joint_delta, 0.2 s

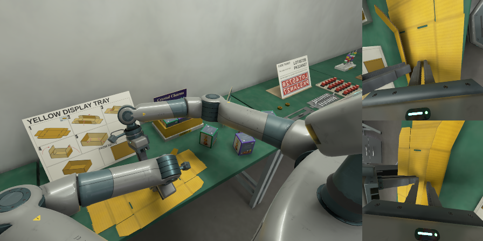R joints 81 7 -82 71 -74 101 -14, 561 44 847, -44 8 -89, 88 -15 -45, 26. L joints 91 25 -104 133 -125 85 13, 508 53 818, 43 -7 -90, -89 15 -44, 9. Torso joints 607. Base. Camera 114 292 1503, 56 -56 -61, -70 -71 0

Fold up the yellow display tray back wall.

R491499494497492493494502 L493501496493492492497501 T498 B500500500
